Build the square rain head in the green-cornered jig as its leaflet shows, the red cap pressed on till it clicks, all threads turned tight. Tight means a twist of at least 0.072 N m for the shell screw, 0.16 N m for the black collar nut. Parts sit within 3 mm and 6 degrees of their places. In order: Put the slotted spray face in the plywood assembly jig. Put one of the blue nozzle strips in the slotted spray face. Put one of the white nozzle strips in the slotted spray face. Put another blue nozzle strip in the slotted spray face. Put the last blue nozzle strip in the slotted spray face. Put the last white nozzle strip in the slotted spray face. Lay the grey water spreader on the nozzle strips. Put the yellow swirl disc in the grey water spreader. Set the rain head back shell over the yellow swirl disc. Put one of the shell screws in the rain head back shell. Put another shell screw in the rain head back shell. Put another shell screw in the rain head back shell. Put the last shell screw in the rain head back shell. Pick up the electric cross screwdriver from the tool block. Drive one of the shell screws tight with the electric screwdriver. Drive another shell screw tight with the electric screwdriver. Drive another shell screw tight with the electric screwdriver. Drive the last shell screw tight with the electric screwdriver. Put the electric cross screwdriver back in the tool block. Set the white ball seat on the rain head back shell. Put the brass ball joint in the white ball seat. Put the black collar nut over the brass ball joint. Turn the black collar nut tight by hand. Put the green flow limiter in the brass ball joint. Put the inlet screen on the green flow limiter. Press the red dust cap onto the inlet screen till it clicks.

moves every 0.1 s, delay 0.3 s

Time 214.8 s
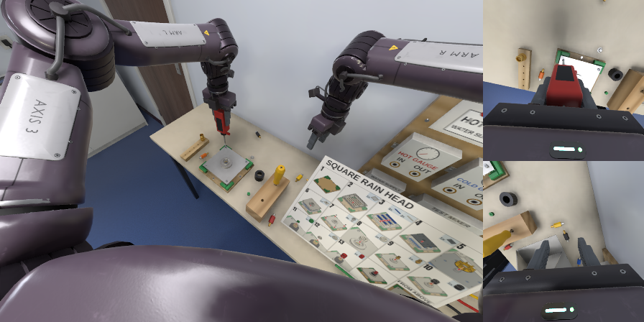C554 R565609349500600500584500555050e597521283 L479608378500600500587500450042e439522315

L499509498
hold
L499510499
L499511499
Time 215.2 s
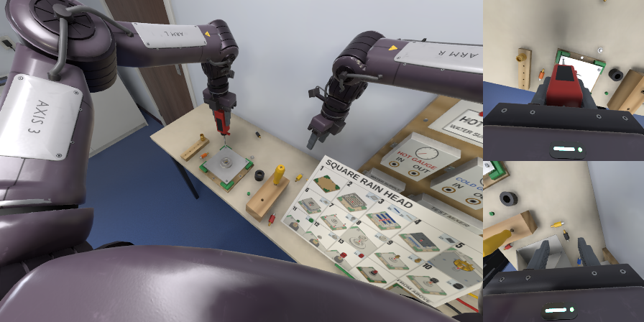C554 R565609349500600500584500555050e597521284 L479609378500600500587500450042e439522316

hold
L499512498
hold
L499512498
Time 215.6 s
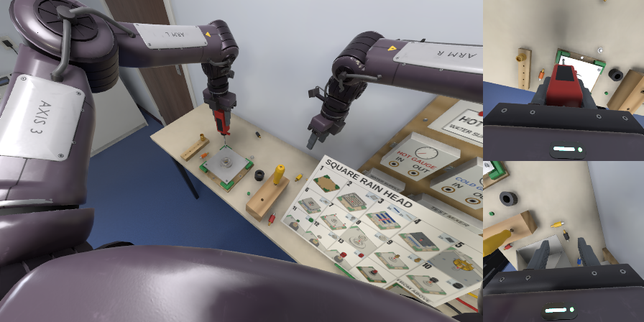C554 R565609349500600500584500555050e596521285 L479609379500600500587500450042e440522316

hold
L499512498
hold
L499512498
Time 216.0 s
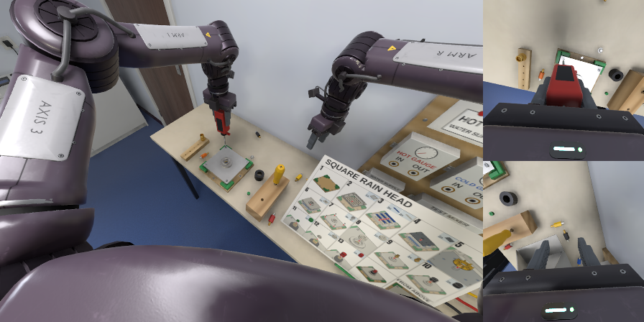C554 R565609349500600500584500555050e596521285 L479609379500600500587500450042e440522317

hold
hold
hold
hold
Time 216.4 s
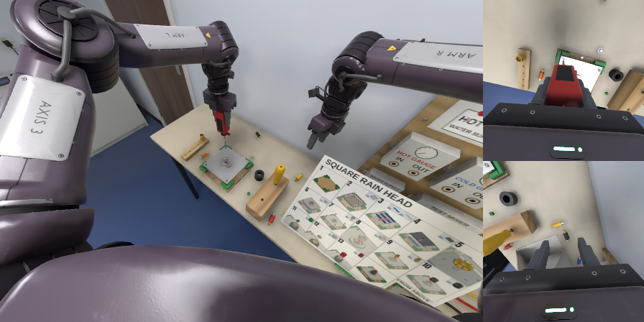C554 R565609349500600500584500555050e596521285 L479609379500600500587500450042e440522317

hold
hold
hold
hold
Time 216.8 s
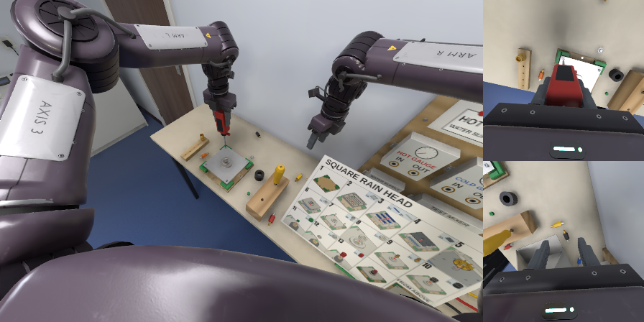C554 R565609349500600500584500555050e596521285 L479609379500600500587500450042e440523316

hold
hold
hold
hold
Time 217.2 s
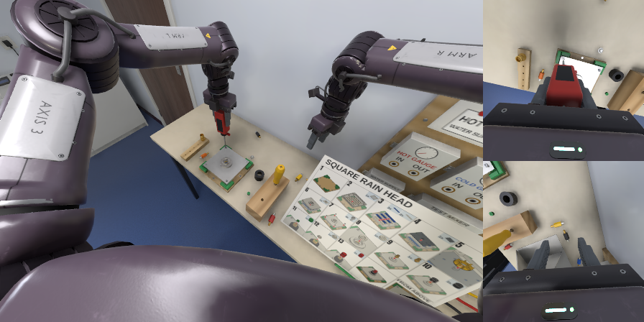C554 R565608349500600500584500555050e596521284 L479609379500600500587500450042e440523316

hold
hold
hold
hold
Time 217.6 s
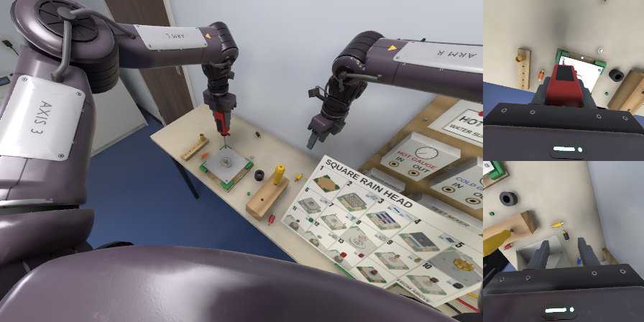C554 R565608349500600500584500555050e597521284 L479610379500600500587500450042e440523316

hold
hold
hold
hold
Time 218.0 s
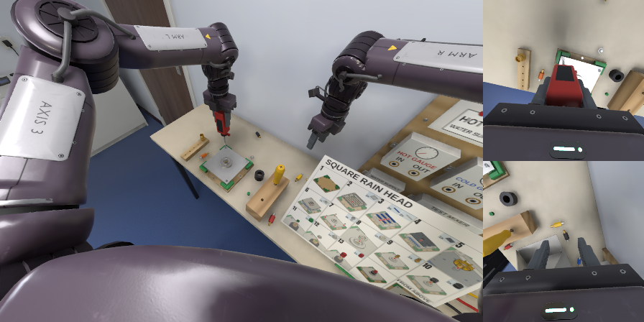C554 R565608349500600500584500555050e597521284 L479610378500600500587500451042e439523316

hold
hold
hold
hold
